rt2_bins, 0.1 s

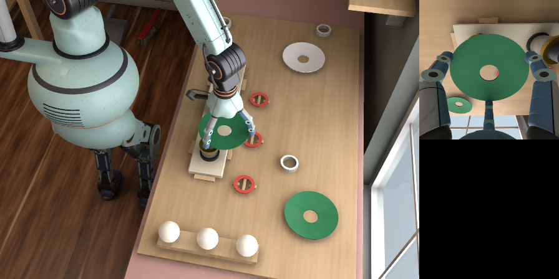R -214 -475 138, 0 -1 -100, 88 -48 1, 136, tips 0 -76 148, 66 38 148, -65 37 149. Base. Camera -1001 -625 1187, 57 14 -81, 23 -97 -1

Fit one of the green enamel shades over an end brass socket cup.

0 123 135 126 128 128 128 38 128 128 128 128 128 128 128 128 128 128 128 128
